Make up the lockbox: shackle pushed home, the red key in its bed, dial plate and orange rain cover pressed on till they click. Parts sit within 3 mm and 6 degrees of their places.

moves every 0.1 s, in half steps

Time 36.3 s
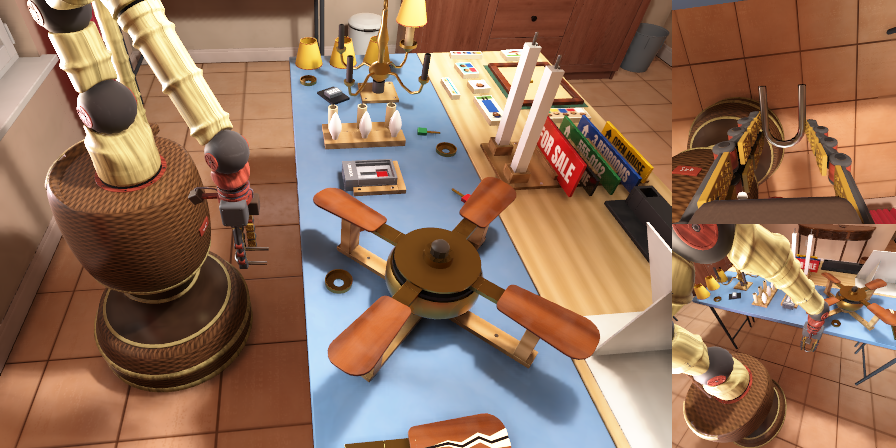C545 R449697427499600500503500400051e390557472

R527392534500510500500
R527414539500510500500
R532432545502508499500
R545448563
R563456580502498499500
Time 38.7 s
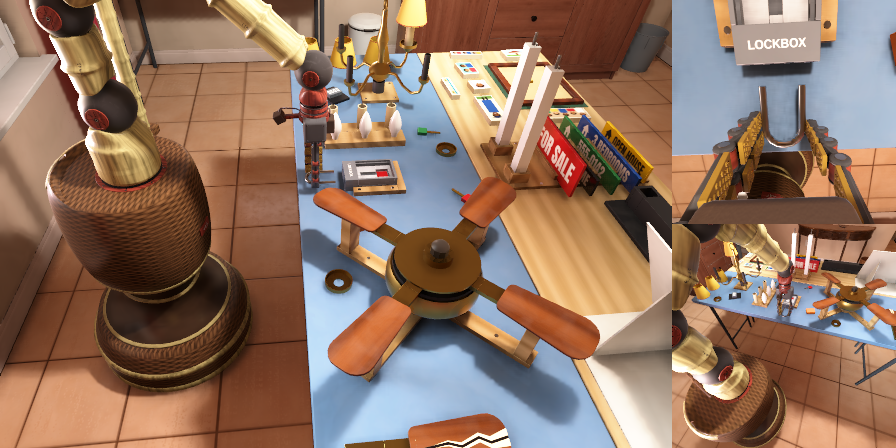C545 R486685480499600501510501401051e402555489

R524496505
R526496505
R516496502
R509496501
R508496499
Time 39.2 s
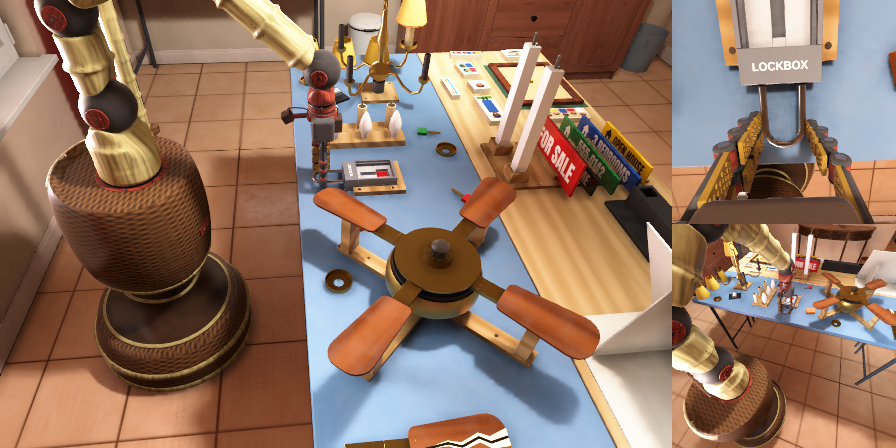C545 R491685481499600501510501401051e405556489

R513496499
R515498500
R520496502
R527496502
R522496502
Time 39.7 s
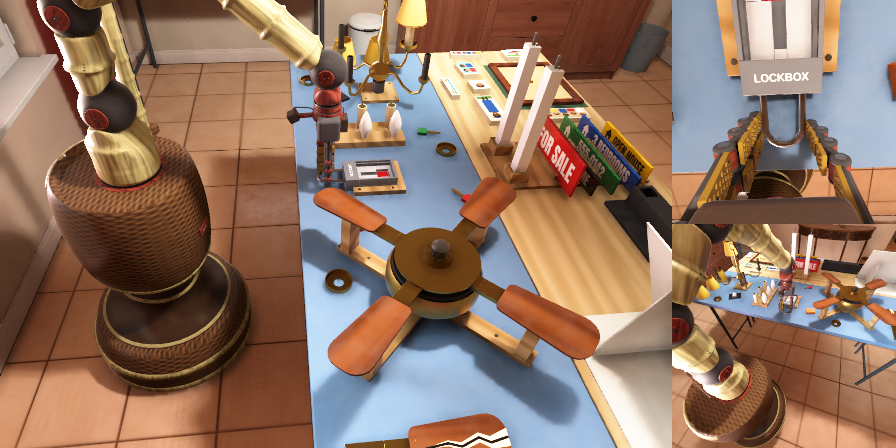C545 R495685482498600501511501401051e409558489

hold
hold
hold
R516494502
R527494502
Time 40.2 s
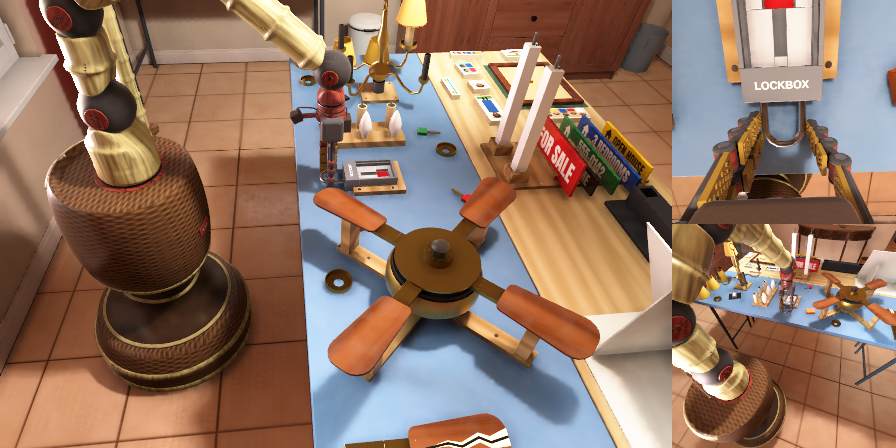C545 R496686482498600501511501401051e410558489

R534494503
R534494503
hold
R518496501
hold
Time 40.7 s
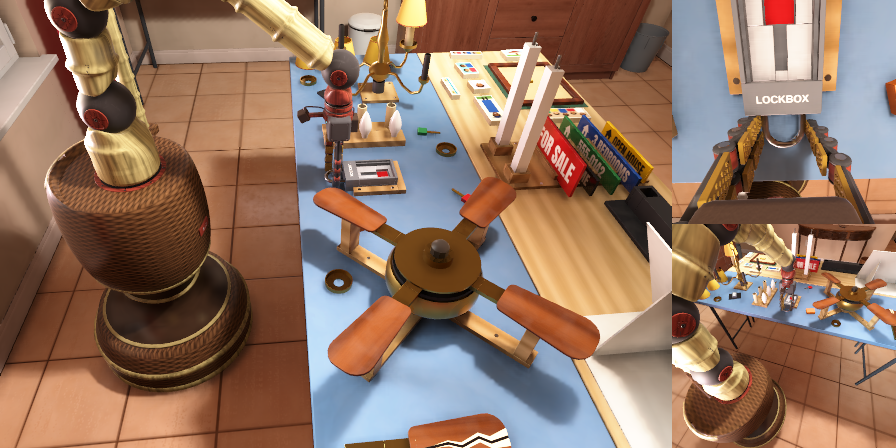C545 R500685482497600501511501401051e414560489

hold
R506496500
R497496499501502493513
R495496498
hold
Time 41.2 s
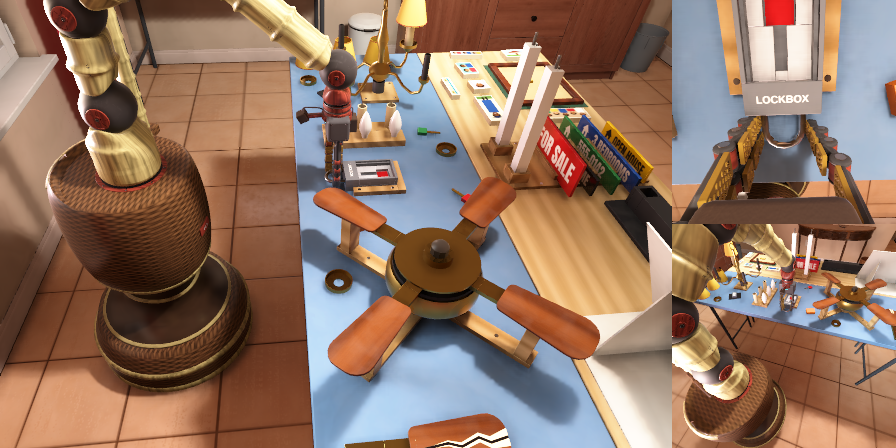C545 R500686482499600501512501401051e412559489

hold
hold
hold
hold
hold
R491484499
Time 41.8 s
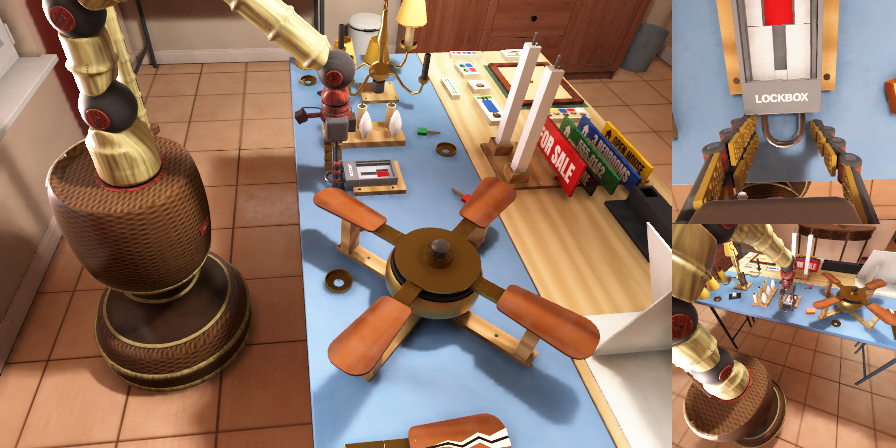C545 R499685482500600501511501401064e411559489

R486468497
R497446497
R519436492500502500480
R560440488500516500500
R594454481500534500500
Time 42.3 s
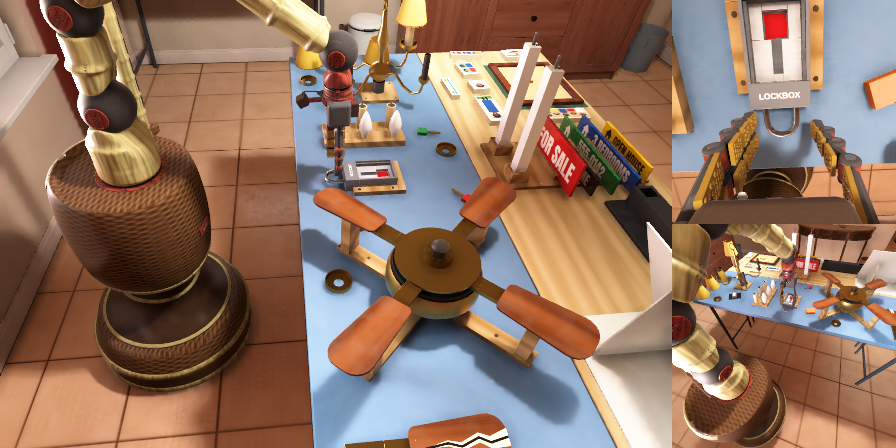C545 R503674481500600501507501400064e410556489

R618472477500552500500
R626484474500562500500
R626492474499568498500
R628492474499570498500
R626494474498568496500
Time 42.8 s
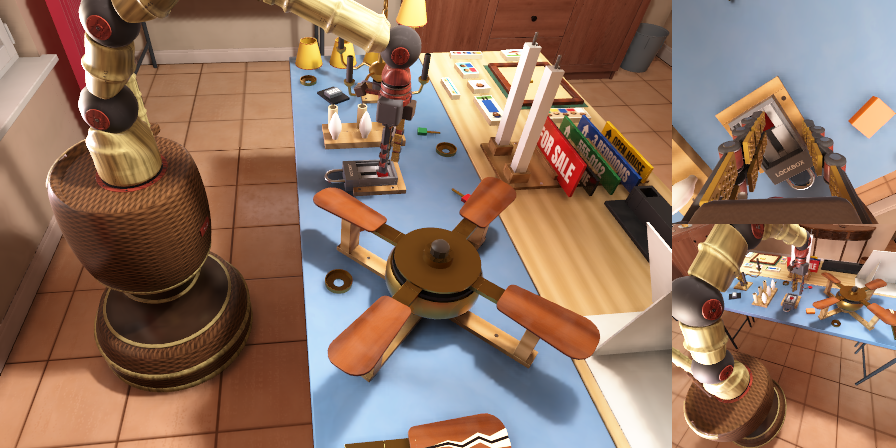C545 R534670475499600500456500410044e435569485

R622494476498564496500
R606496478499550498500
R589494481499536498500
R566496486
R546496490500506496500
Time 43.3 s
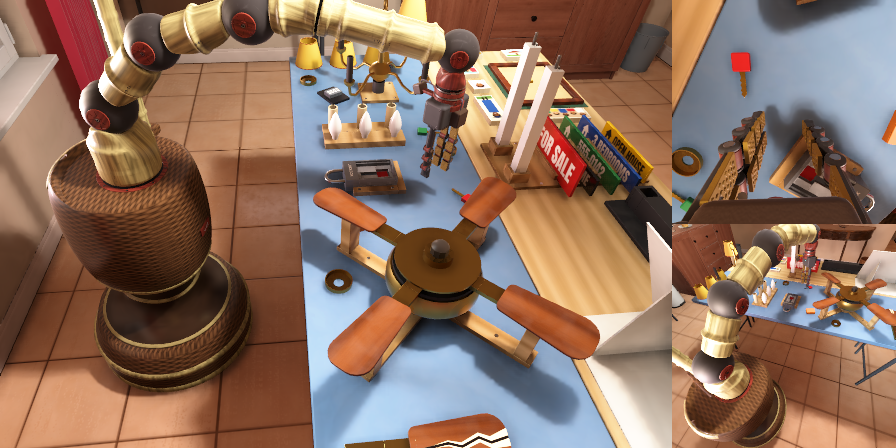C545 R560670470499600499425499434044e456589482

R521496494
hold
hold
R496496502500500500500
R498498501
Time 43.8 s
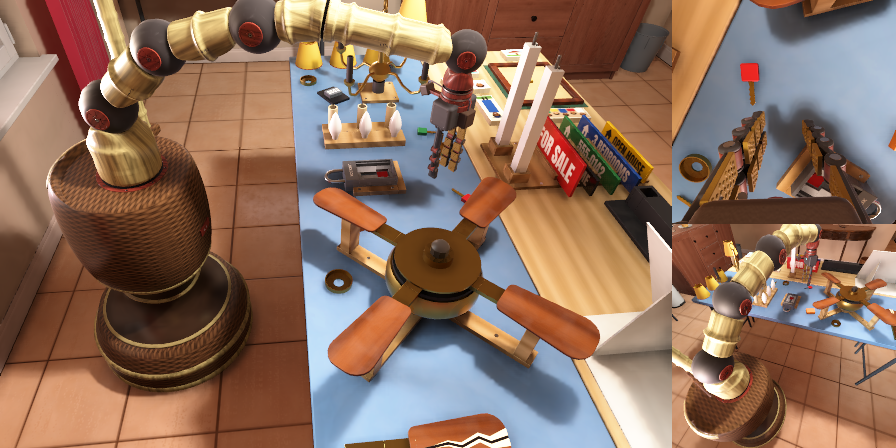C545 R563669469500600500425500434044e458592482

hold
hold
B502500500
B508500500
B516500500
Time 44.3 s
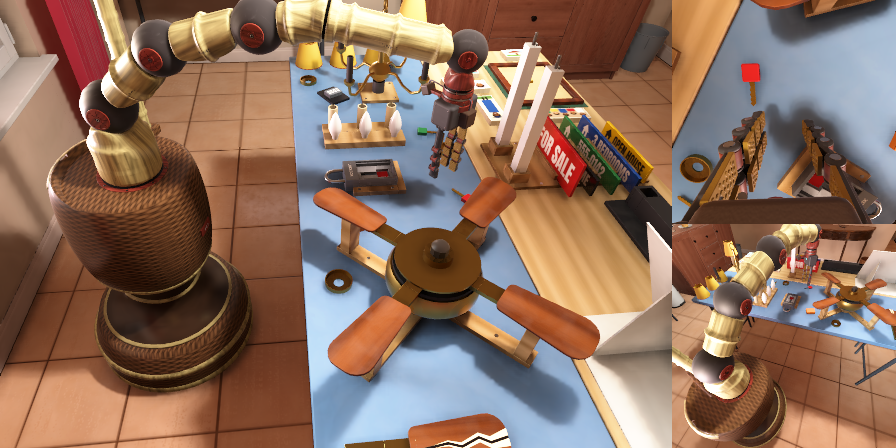C545 R564669469500600500425500434044e459592482

B524500500
B530500500
B532499500
B530499500
B524500500
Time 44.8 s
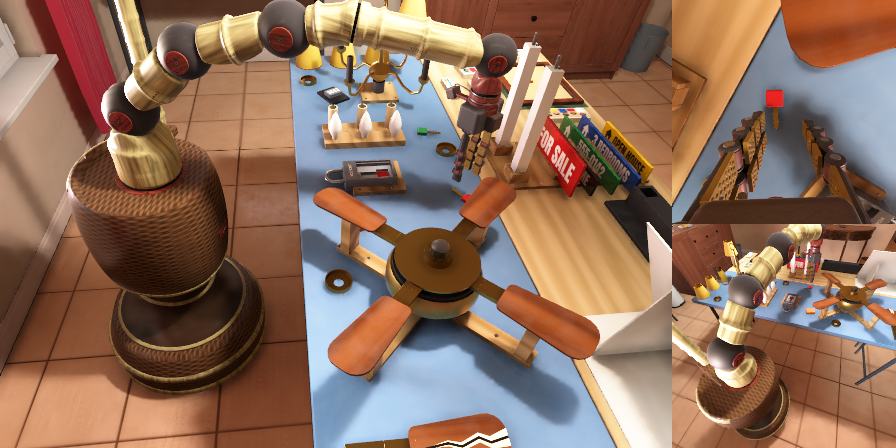C545 R578670467500600500425500434044e473592479

R493492499 B517500500
B509500500
hold
hold
hold
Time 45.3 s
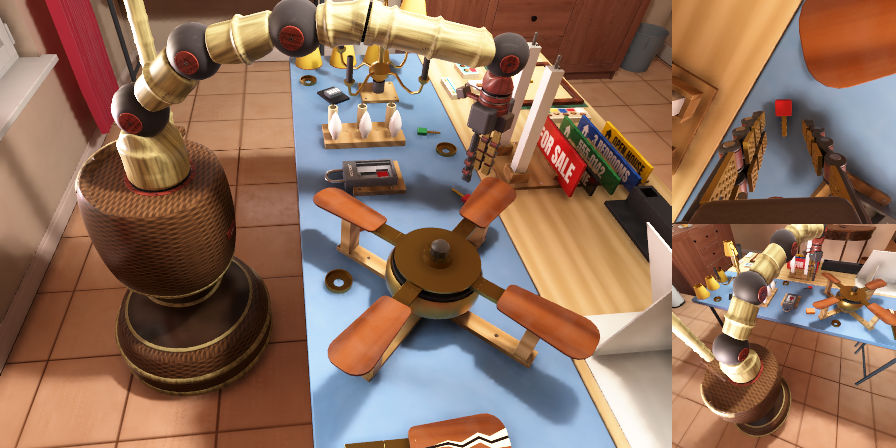C545 R582669466500600500425500434044e477592479

hold
R499518498
R501536497500502500500
R499552498500504500500
R499554498502504499500
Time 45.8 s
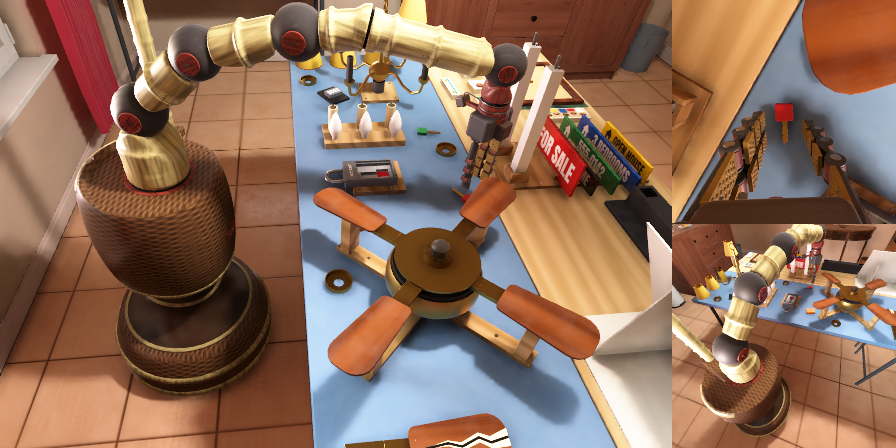C545 R583676466500600500424500435044e479595479

R496552500
R497546497
R497536499
R497526499500500500474
R497510499
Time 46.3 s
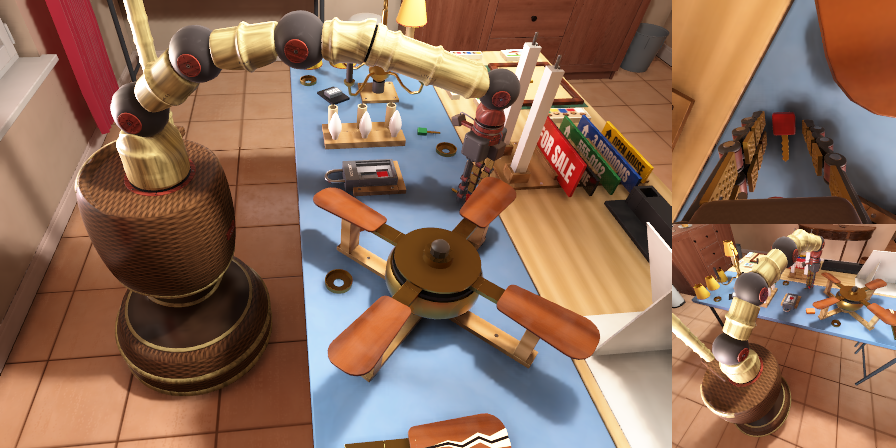C545 R583688466500600500423500436044e480598478

hold
hold
hold
hold
hold
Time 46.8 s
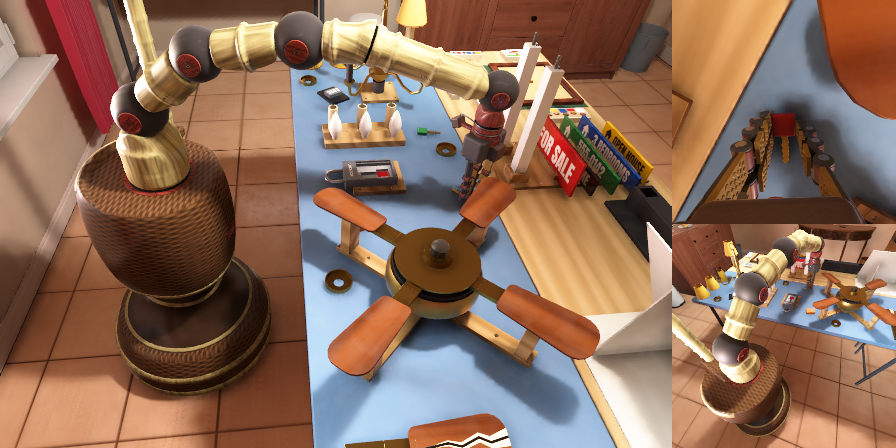C545 R583688466500600500423500436027e480598478

hold
hold
hold
hold
hold
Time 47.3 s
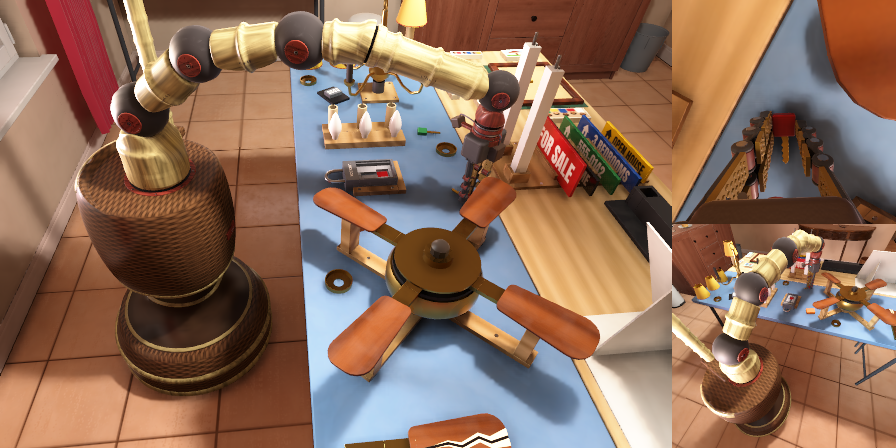C545 R583688466500600500423500436027e480598478

hold
hold
R496474500
R490450502500498500500
R469428508499490498500
R443430519500478500500
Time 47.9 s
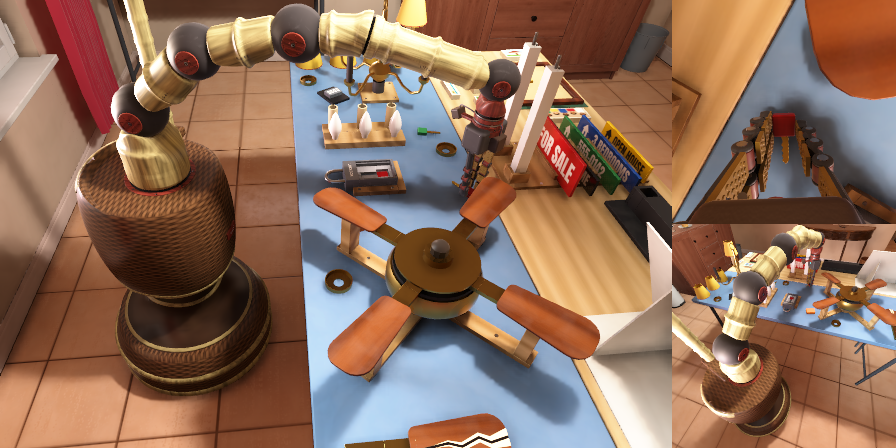C545 R581681467500600500425500434027e477593479

R416440528500460500500
R398460535501442502500
R386478538501432502500
R380484540499426503500
R379490541499426503500
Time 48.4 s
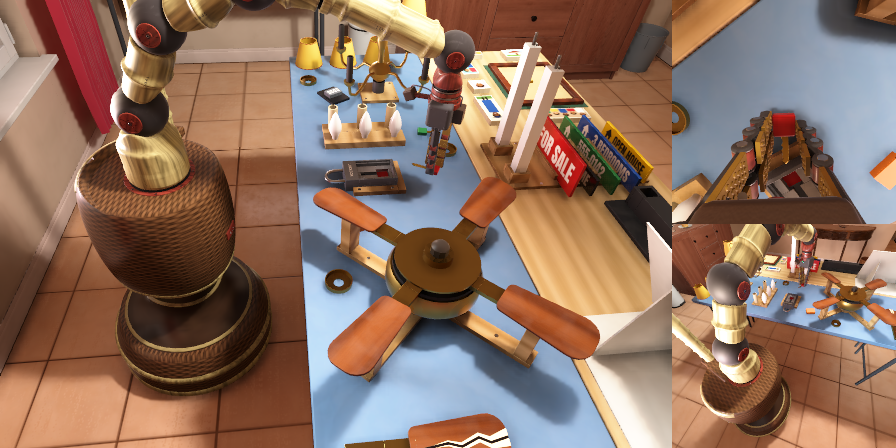C545 R556671476501600500465500406027e455569484

R379496541499428503500
R391504536501442502500
R409510531501458502500
R439518521502476504500
R466526512
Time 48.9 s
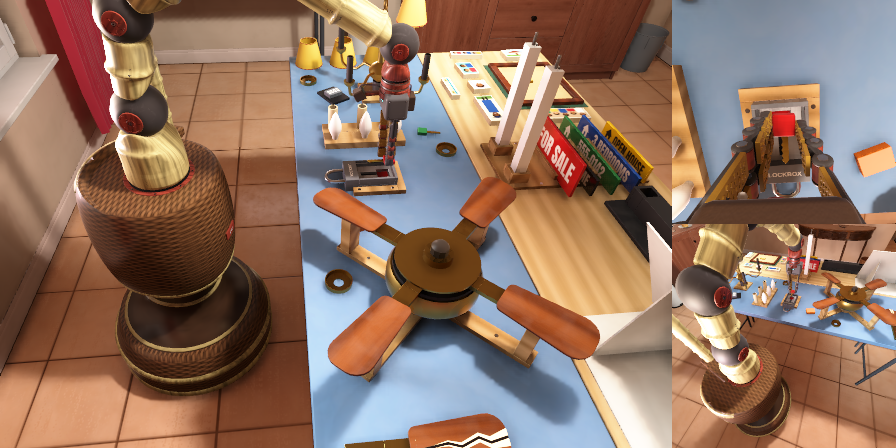C545 R531673485500600500510500400027e436558488

R486522503501498502500
hold
hold
hold
hold
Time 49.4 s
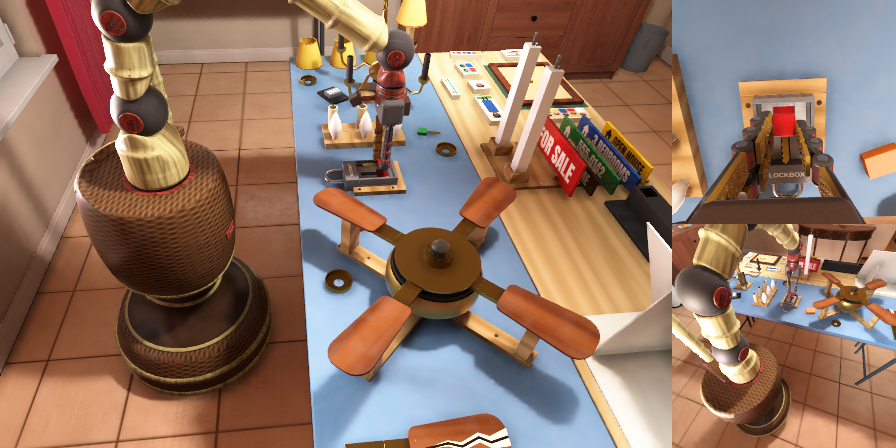C545 R530676485500600500511500401027e436559488

R497504499
R497512499
R495520498
R497522499
R497520499
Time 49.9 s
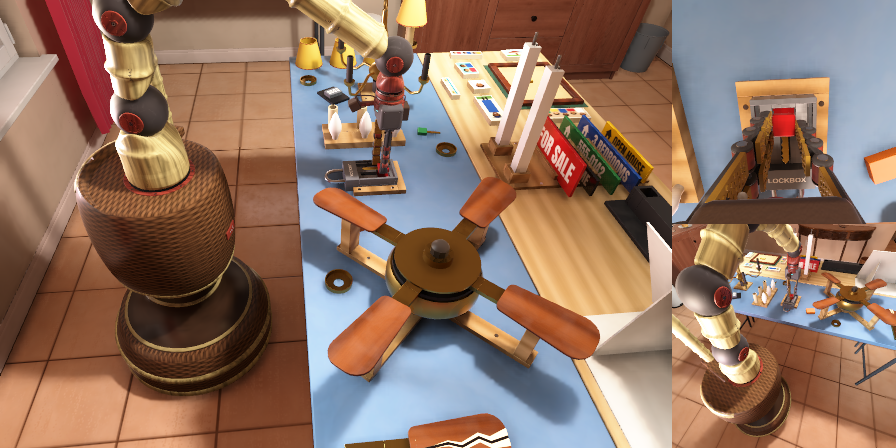C545 R530680485499600500510500401027e438560488

R497514499
R497508499
R499506498
R499504498
hold
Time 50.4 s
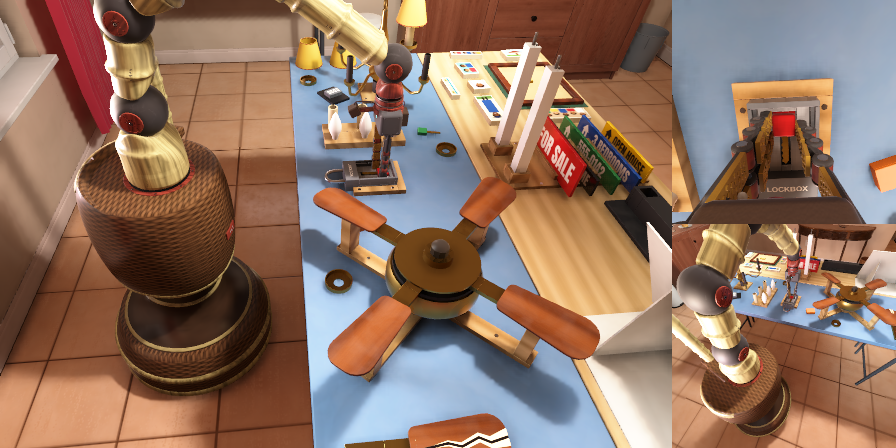C545 R530683485499600500510500401027e439561488

hold
R497500499500500500510
R497500499500500500506
hold
hold
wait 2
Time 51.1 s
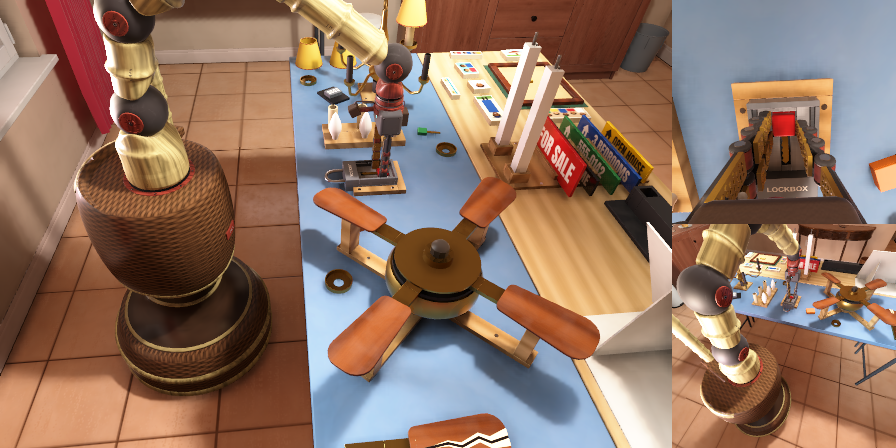C545 R530683485499600500510500401032e439561488

hold
hold
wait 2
R497486499
R497468499
R493446503
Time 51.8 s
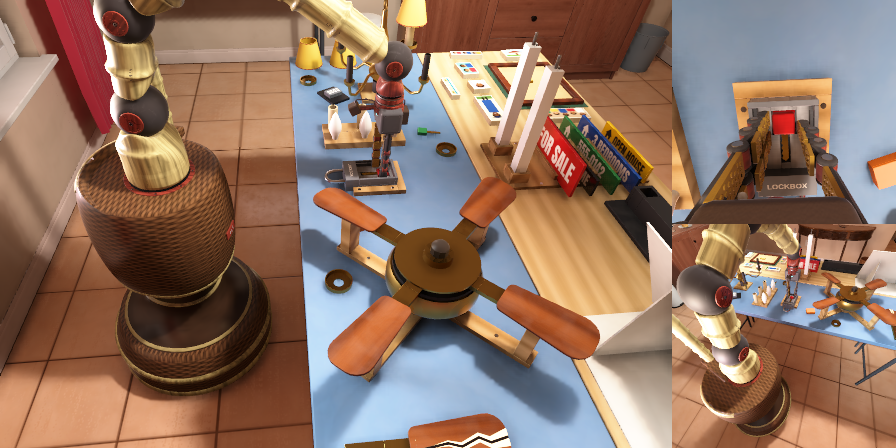C545 R530681485499600500510500401033e438560488

R483432511500500500533
R460426529500504500500
R440428548500508500500
R421436565500516500500
R409444574500524500500
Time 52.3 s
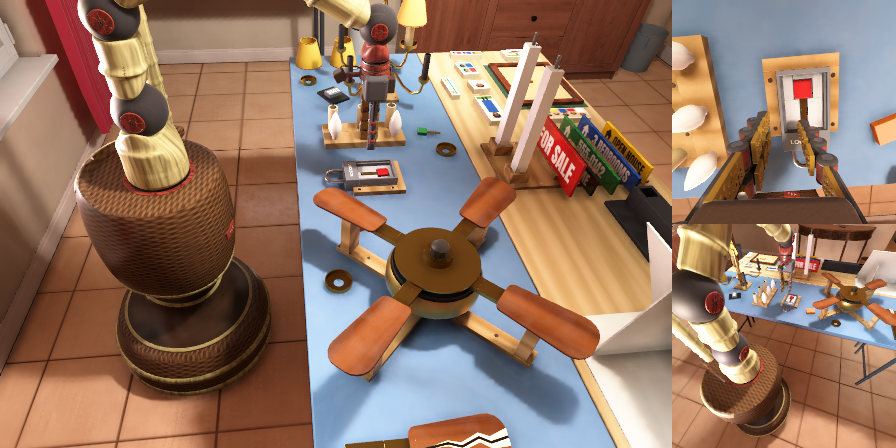C545 R519665495500600499505499400035e423552491

R402454577503530501500
R403456579503532501500
R403458581503534503500
R405458584502534504500
R412466590502534504500
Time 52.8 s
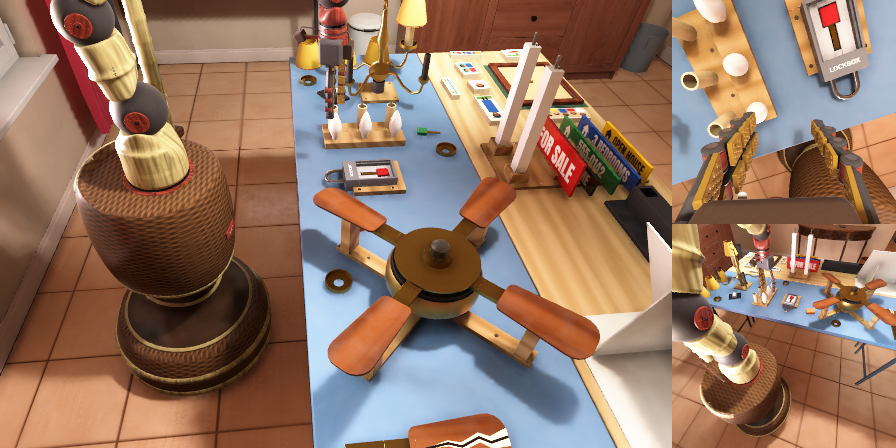C545 R495654515500600499477500403066e400545494

R424474600503534501500
R447488613503534501500
R468500623503534501500
R494516628502534504500
R513526627503534503500
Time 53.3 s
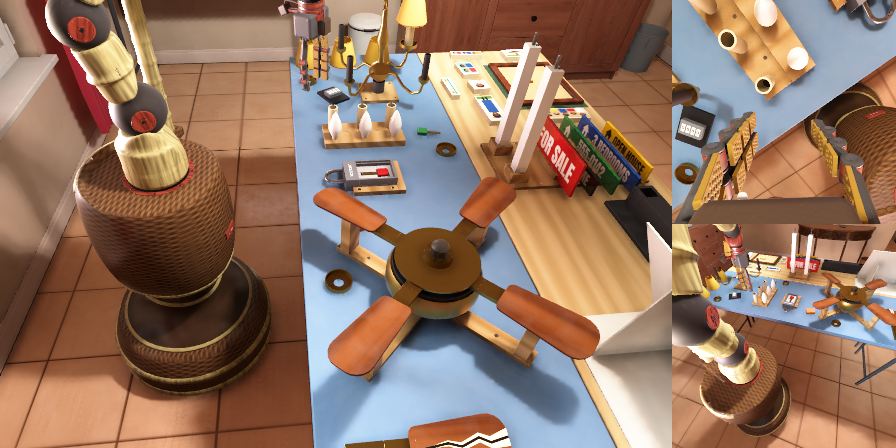C545 R485652544501600499450499413066e398545498

R525532624503534501500
R529534622503534501500
R529534622504534500500
R528538620504534498500
R527546612504530498500
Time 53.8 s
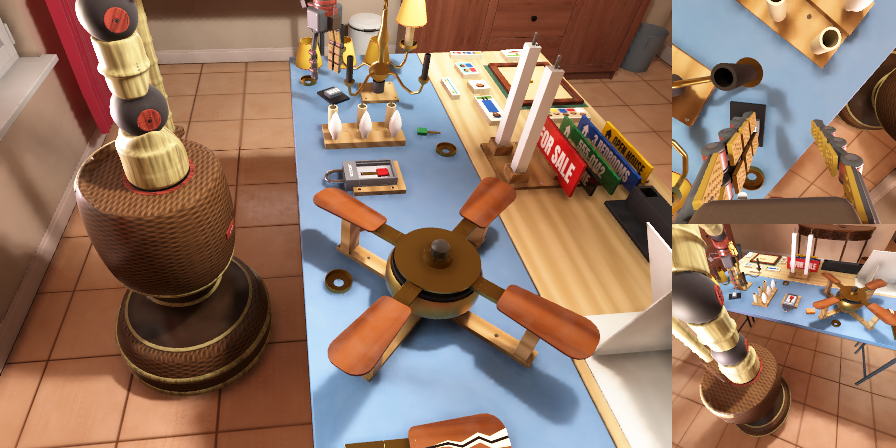C545 R492661575500600499427499432066e415551515

R524554600502524499500
R520560574502514499500
R513560547504508498500
R505550522
R500538506
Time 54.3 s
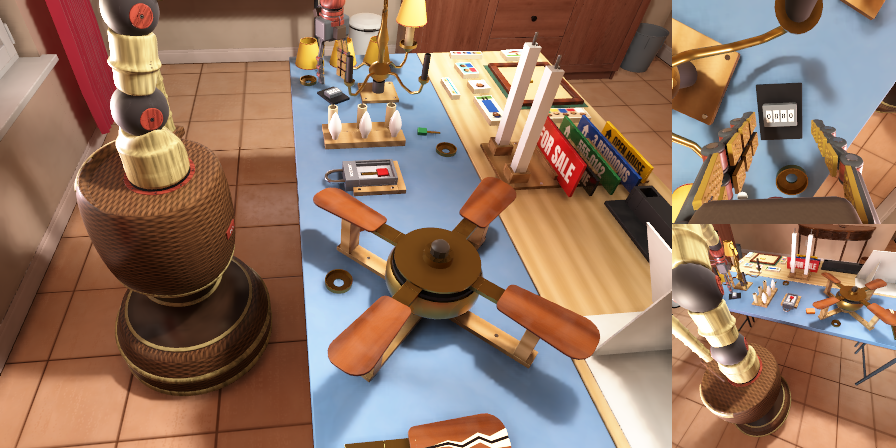C545 R497675591500600499419499441066e426560528

R498520501
hold
hold
hold
R503510497
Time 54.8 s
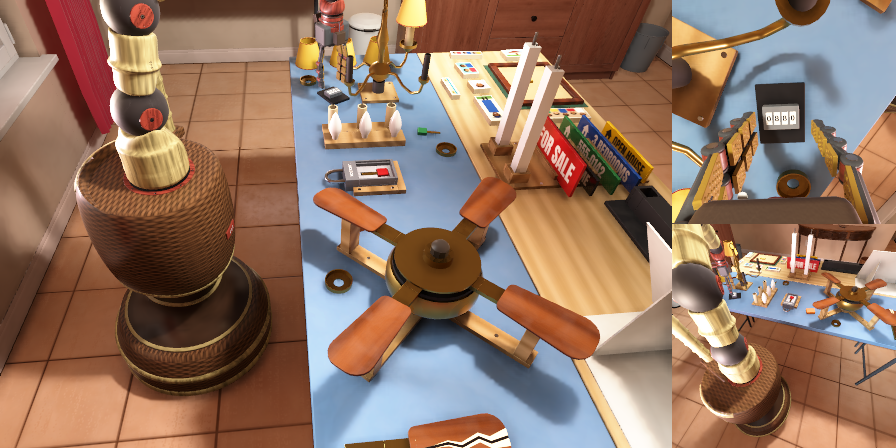C545 R497678592500600500419500441066e426561529

R507524497
R507534497
R504530498
R499522498
R497512499499498498474
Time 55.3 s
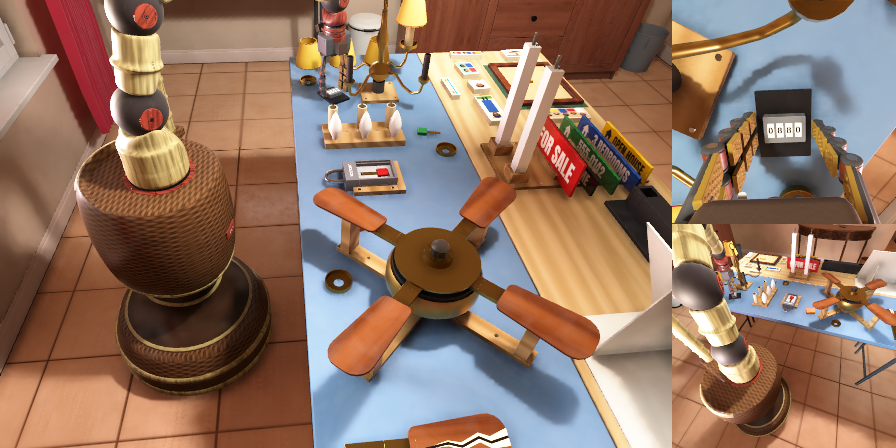C545 R498686591500600500419500441066e429564531

R497506499
R497500499500500500500
hold
hold
hold
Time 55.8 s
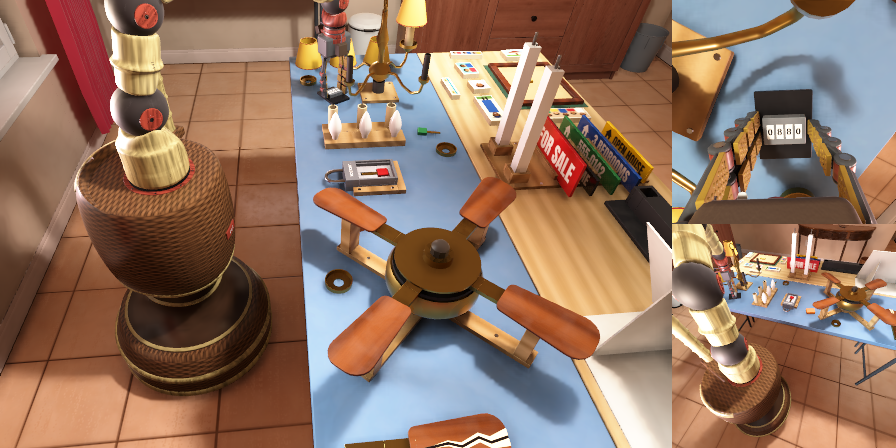C545 R498687591500600500419500441053e429564531

hold
hold
hold
hold
hold
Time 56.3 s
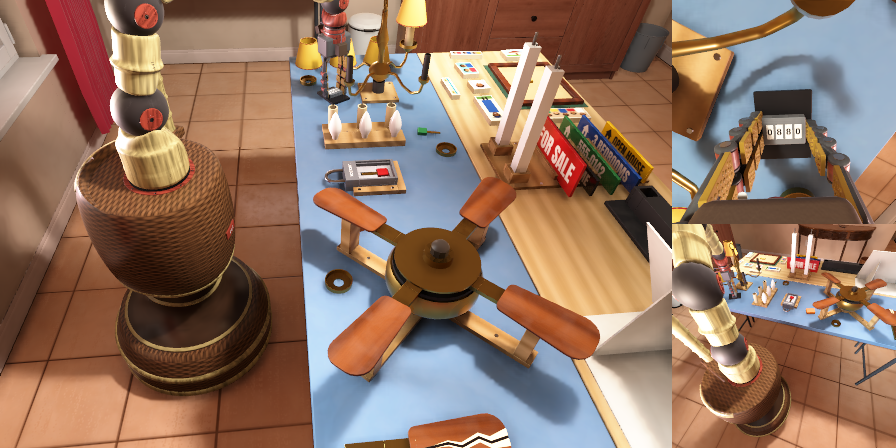C545 R498687591500600500419500441049e430564531

hold
hold
hold
R497476499
R497454499
R497426499
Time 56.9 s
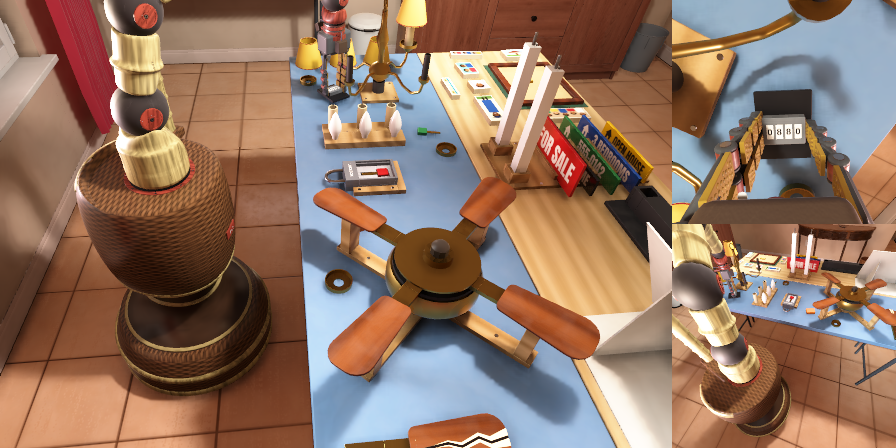C545 R498683592500600500419500441049e428563530

R497408497
R499388498
R499376498
R501368493
R502368484
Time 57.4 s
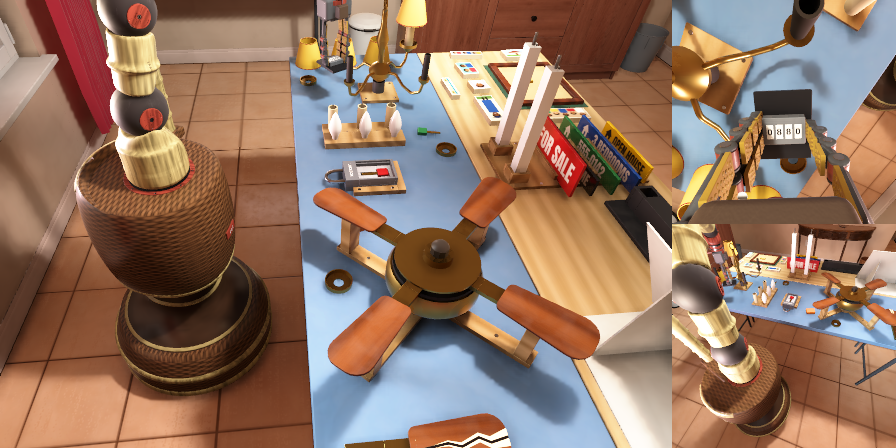C545 R498656591500600500419500441049e422555524

R509378459500496500500
R516392433500490500500
R523422402500478500500
R528448385500470500500
R531472375498466501500
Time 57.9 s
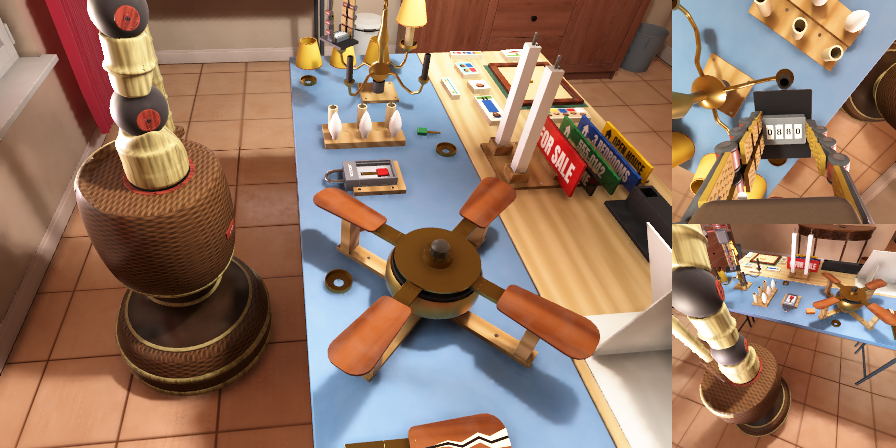C545 R503634573500600501428501431049e417548513

R533484374497464499500
R532496372497462499500
R531506370497462499500
R532518372497462499500
R531528375497462497500
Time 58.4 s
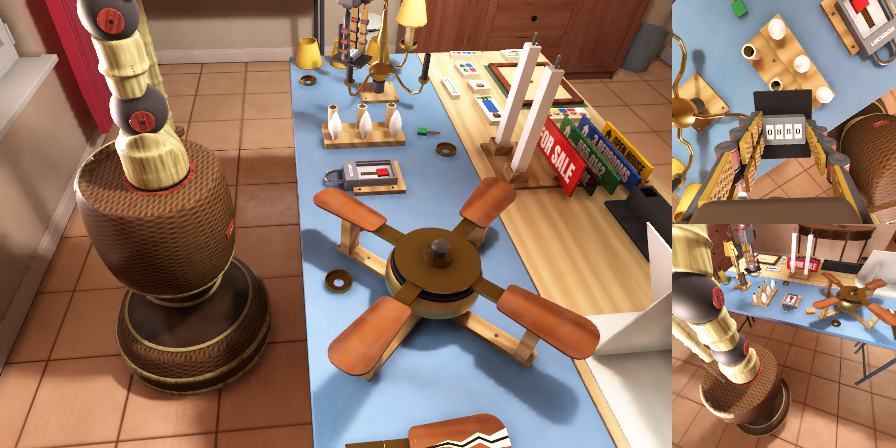C545 R511634541500600501454501411049e414546502

R531542379497462497500
R530554384497462499500
R529564386497462499500
R528568389497460499500
R527572392497460499500
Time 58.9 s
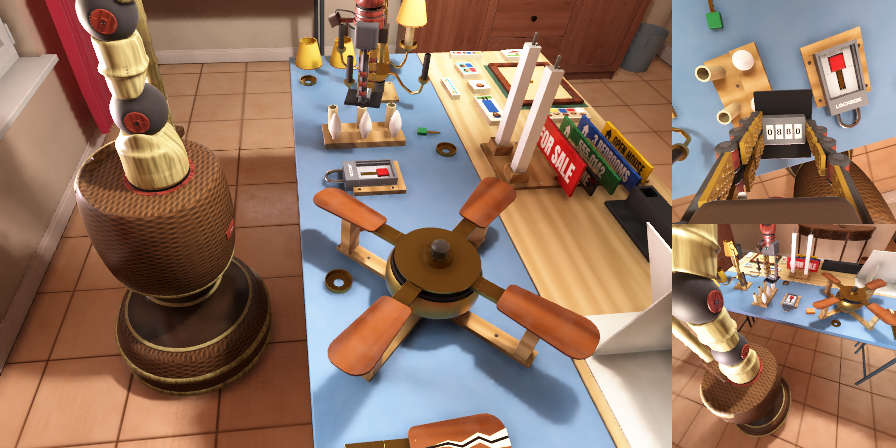C545 R518648513500600501486501401049e419548496

R528570394497464499500
R526570399497470499500
R520570407499476498500
R517562426499486498500
R512554445497494499500
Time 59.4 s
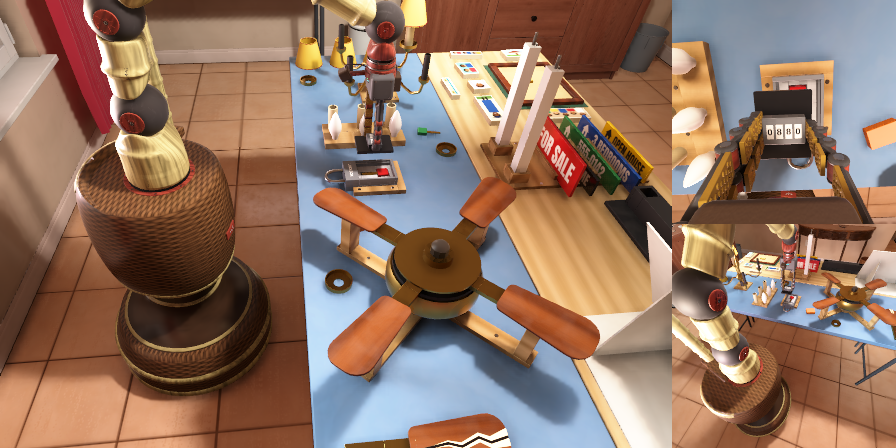C545 R524665489499600501510501400049e428552489

R507544469497498499500
R502534484
R500518494
hold
hold
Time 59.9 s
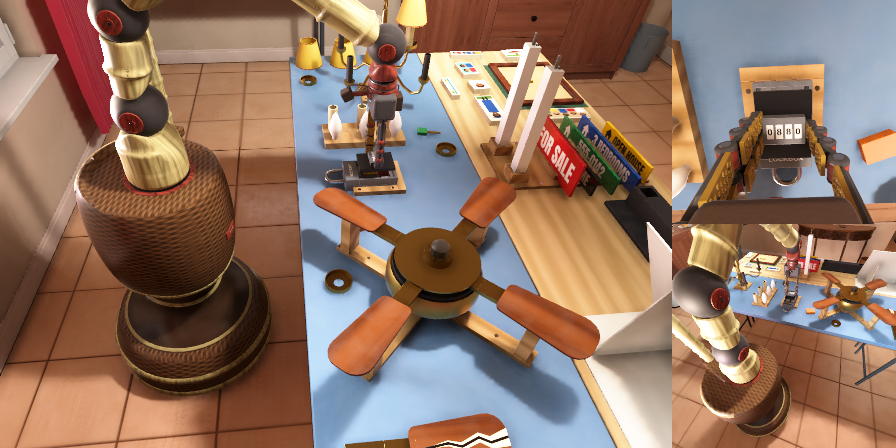C545 R525673485500600500511500401049e432555488

Re498514501
hold
hold
hold
R497506499505500502500
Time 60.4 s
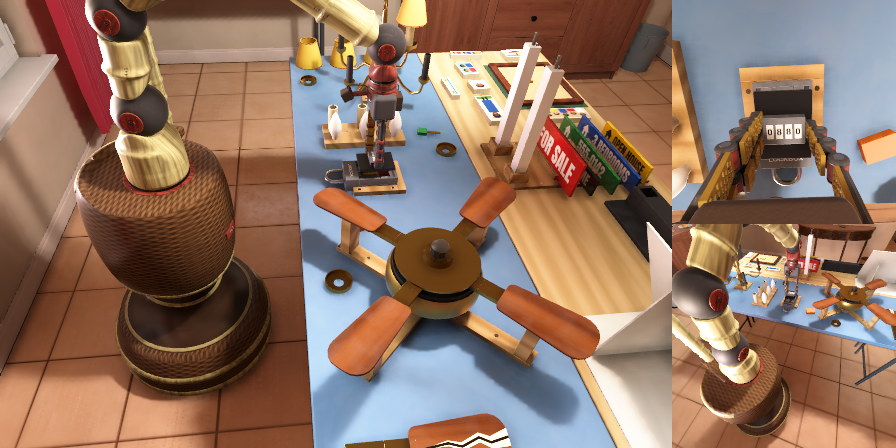C545 R525673485500600500510500401049e431556488

R496516500509500507500
R497520499
R499514498
R502504495
R503498492
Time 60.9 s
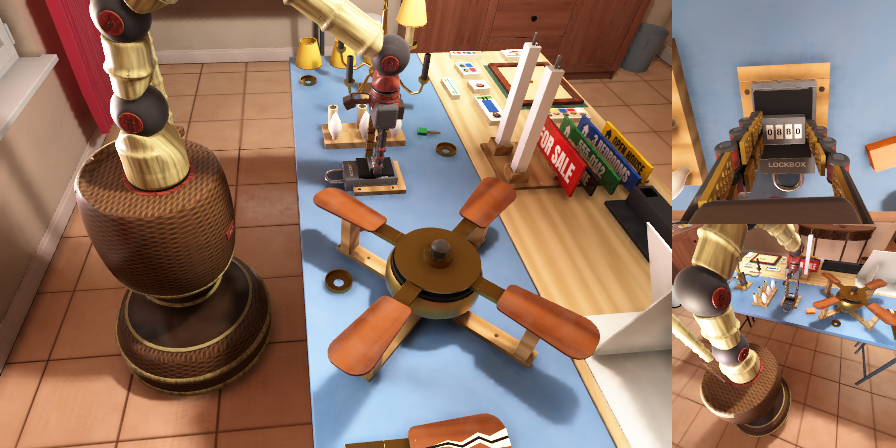C545 R525677485497600504510504401049e435558487

R506496493
R501498497
R496502502497500497500
R493504503496498495500
R493504503496498495500
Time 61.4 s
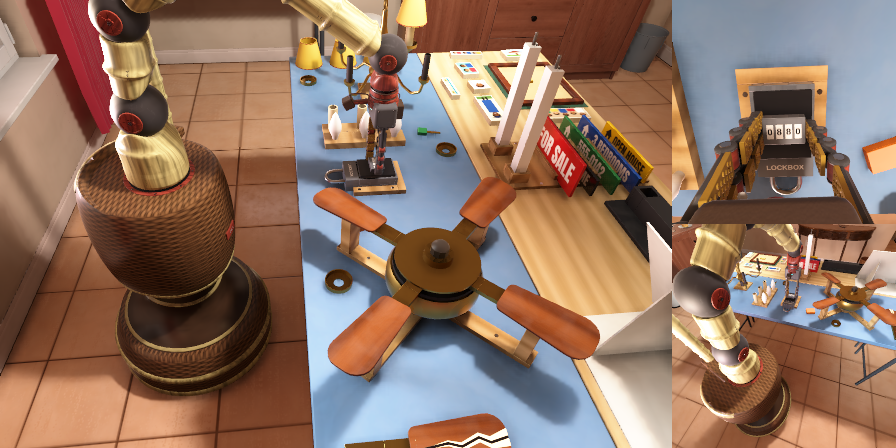C545 R526678485499600502511502401049e434557488

R494506502497500497500
R496504500
hold
R497498499499500498500
R497498499
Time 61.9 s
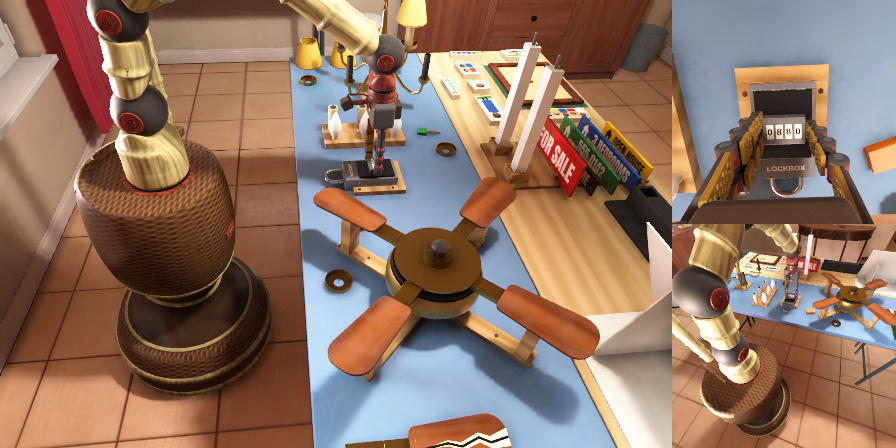C545 R525678485500600500511500401049e433557488

hold
R497502499
R497506499
R497510499
R497514499
R497518499
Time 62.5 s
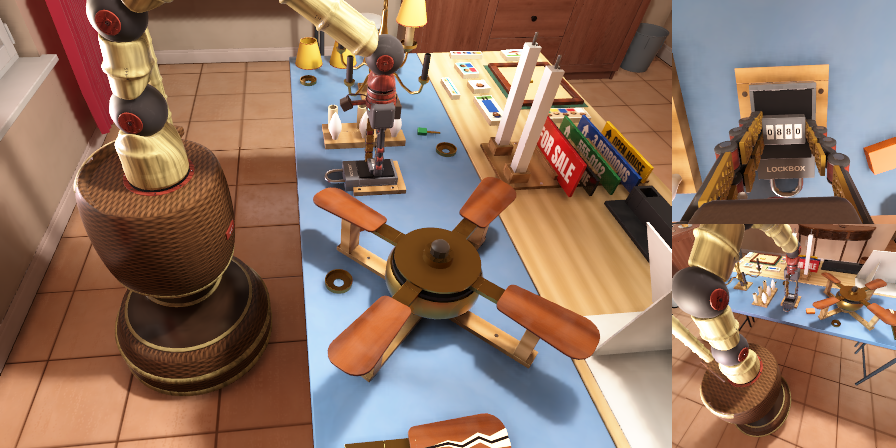C545 R525679485500600500511500401049e434557488

R497522499
R497526499
R497530499
R497534499
R497540499
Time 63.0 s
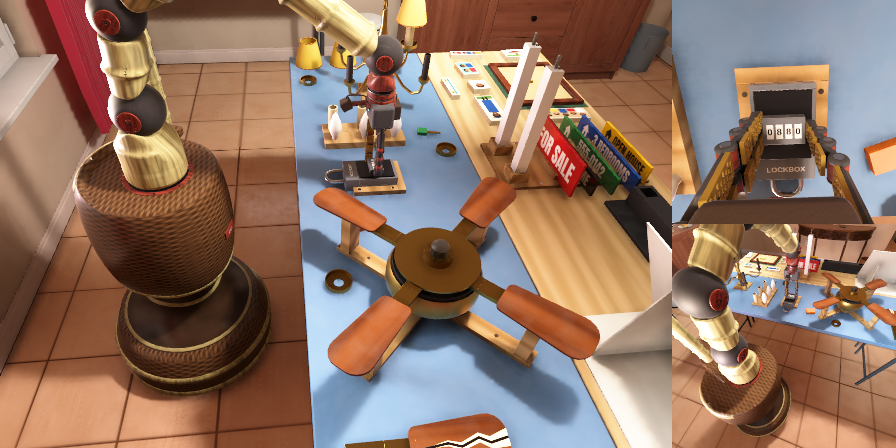C545 R525679485501600500511500401049e434558488

hold
R497540499
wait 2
R497526499
R497514499
R497502499
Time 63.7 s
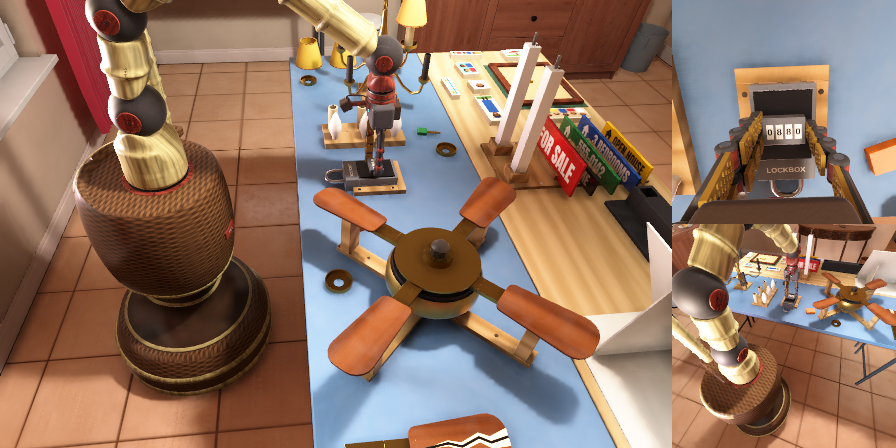C545 R525679485501600500511500401049e434558488

R497492499
hold
R497490499
hold
hold
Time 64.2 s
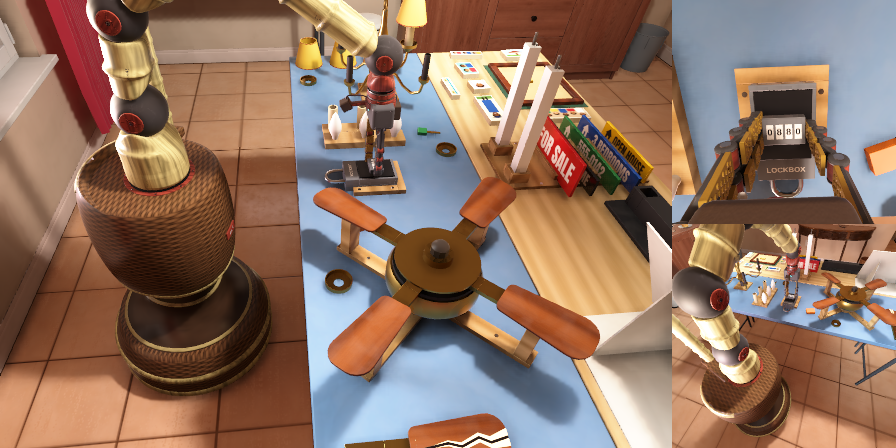C545 R525679485501600500511500401049e433557488

R497494499
R497498499501500502513
Re506512500
hold
hold
